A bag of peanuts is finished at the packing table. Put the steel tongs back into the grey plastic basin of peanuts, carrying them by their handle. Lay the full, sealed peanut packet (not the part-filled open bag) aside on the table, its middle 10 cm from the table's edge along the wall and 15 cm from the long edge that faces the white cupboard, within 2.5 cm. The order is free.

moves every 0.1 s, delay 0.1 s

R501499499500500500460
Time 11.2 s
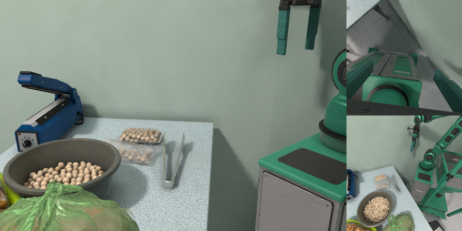C520 R588542498500600500580500561128e637436410

R495502495500502500460
R484507489500504500460
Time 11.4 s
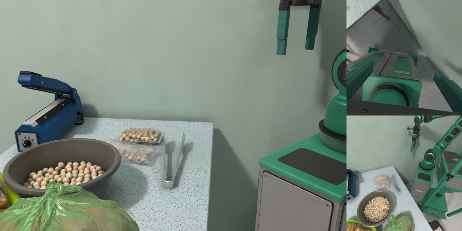C520 R588542498500600500580500560128e637436411

R473512484500505500500
R466515480500507501460
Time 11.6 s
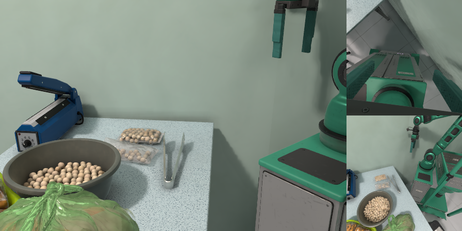C520 R582545494501600500583499556093e638436413

R461518477500508501477
R460519475500509501500
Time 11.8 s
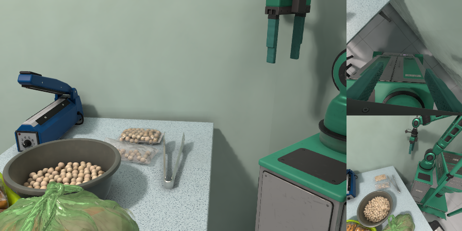C520 R576548491501600500585499552075e637435415

R458520475500509501500
R457520475500509501500
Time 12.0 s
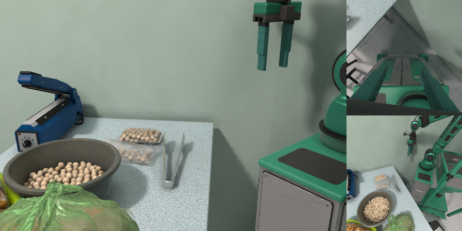C520 R567552486501600501589499546070e636434419

R457519475499509501500
R458518475499509501500
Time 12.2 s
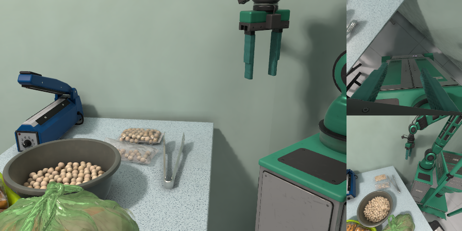C520 R555558479501600500592499539070e629431429

R458519475500509501500
R458520475500509502500
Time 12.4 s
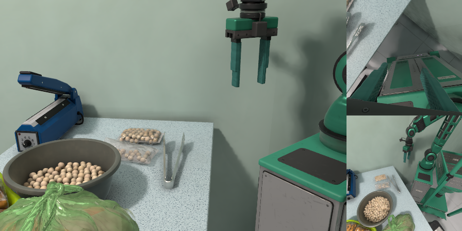C520 R546563474501600500595498532070e622429436

R458519476500509502500
R457519475500509501500
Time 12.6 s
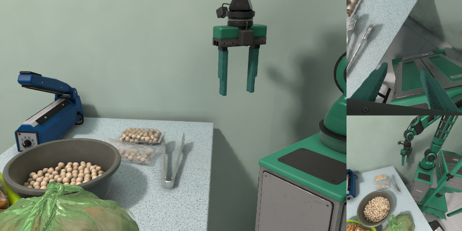C520 R539566470501600501596499527070e618429439

R458519476500509501500
R459520476499509501500
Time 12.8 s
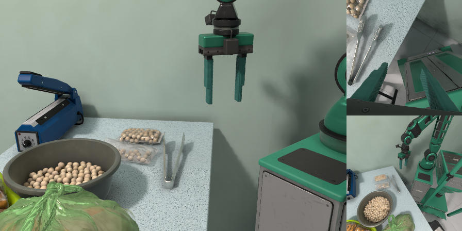C520 R528571464501600501598499519070e604430449

R458522475499509501500
R459523476500509501500
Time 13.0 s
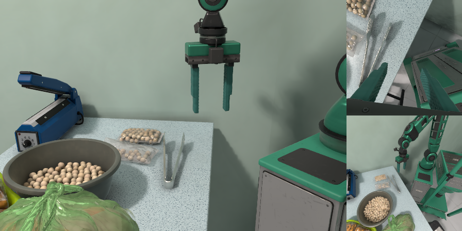C520 R519576458501600500599499512070e593432455

R463523478501508501500
R466523480500508501500
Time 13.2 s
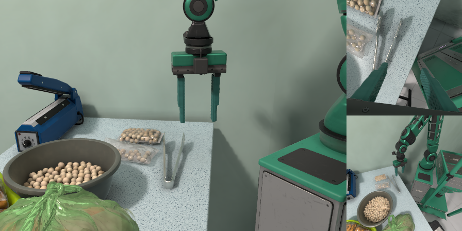C520 R513580455501600500600499507070e587433457

R472521483500507501500
R475522486500506501500
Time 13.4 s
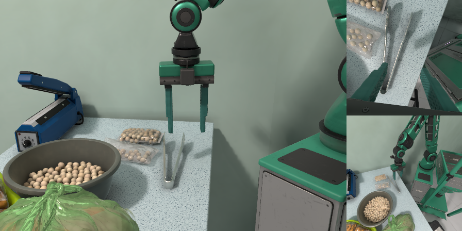C520 R504586450501600500600499500070e573439461

R480520488500505501500
R484519490500505501500
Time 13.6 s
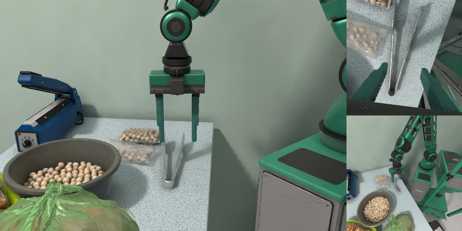C520 R500591447501600500600499496070e565442462

R490512493500503501500
hold
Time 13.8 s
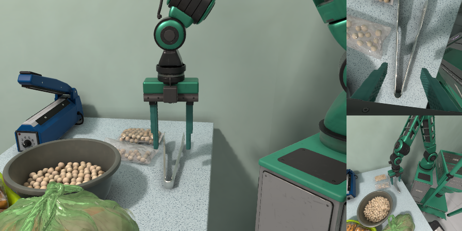C520 R497595446501600500600499493070e561445463

R500499499
hold
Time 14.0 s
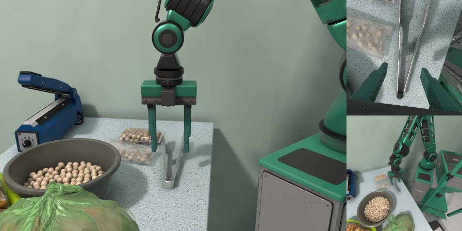C520 R497595446500600500600500493070e561445463

hold
hold
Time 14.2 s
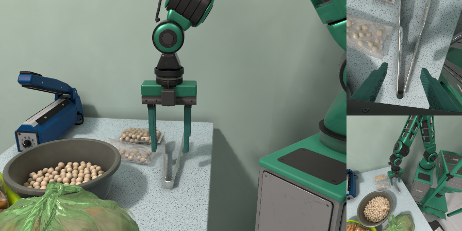C520 R497595446500600500600500493070e561445463

hold
R501498498
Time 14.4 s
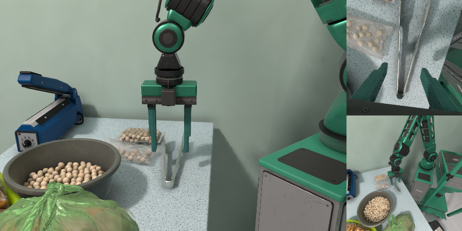C520 R497595446500600500600500493070e561445463

hold
hold
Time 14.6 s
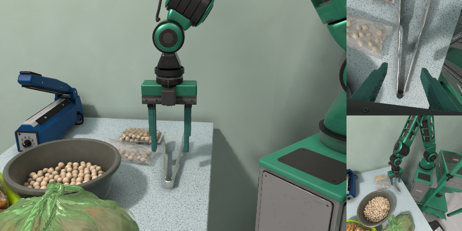C520 R497594446500600500600500493070e561445463

R501501500
R501509504
